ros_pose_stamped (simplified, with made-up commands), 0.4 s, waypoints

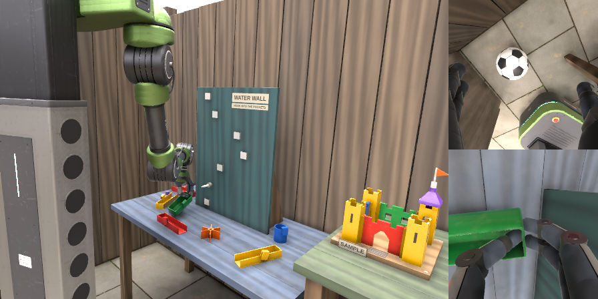R 587 -101 91, 43 -11 -89, 86 -26 45, 0, tips 0 -7 144, 12 6 146, -12 6 146. L 439 590 86, 3 3 -100, 48 -88 -1, 126, tips 0 75 145, 12 -74 147, -12 -74 147. Base. Camera -662 -720 588, 93 32 -18, 33 -94 4
right_pose: {position: {x: 0.5867, y: -0.1014, z: 0.0913}, orientation: {x: 0.779, y: 0.583, z: 0.144, w: 0.179}}
right_gripper: {position: 0.0000}
right_thumb: {thumb_x: 0.0000, thumb_y: -0.0072, thumb_z: 0.1441}
right_index: {index_x: 0.0115, index_y: 0.0062, index_z: 0.1462}
right_middle: {middle_x: -0.0115, middle_y: 0.0062, middle_z: 0.1460}
left_pose: {position: {x: 0.4388, y: 0.5896, z: 0.0855}, orientation: {x: -0.968, y: -0.249, z: -0.021, w: 0.012}}
left_gripper: {position: 0.1261}
left_thumb: {thumb_x: 0.0000, thumb_y: 0.0752, thumb_z: 0.1454}
left_index: {index_x: 0.0115, index_y: -0.0741, index_z: 0.1465}
left_middle: {middle_x: -0.0115, middle_y: -0.0741, middle_z: 0.1465}
base: {forward: 0.0000, left: 0.0000, turn_left: 0.000}

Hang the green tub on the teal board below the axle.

right_pose: {position: {x: 0.5967, y: -0.0982, z: 0.0872}, orientation: {x: 0.558, y: 0.803, z: 0.106, w: 0.181}}
right_thumb: {thumb_x: 0.0000, thumb_y: 0.0205, thumb_z: 0.1252}
right_index: {index_x: 0.0115, index_y: -0.0184, index_z: 0.1326}
right_middle: {middle_x: -0.0115, middle_y: -0.0174, middle_z: 0.1325}
left_pose: {position: {x: 0.4387, y: 0.5894, z: 0.0857}, orientation: {x: -0.968, y: -0.249, z: -0.021, w: 0.013}}
base: {forward: 0.0003, left: 0.0000, turn_left: 0.000}
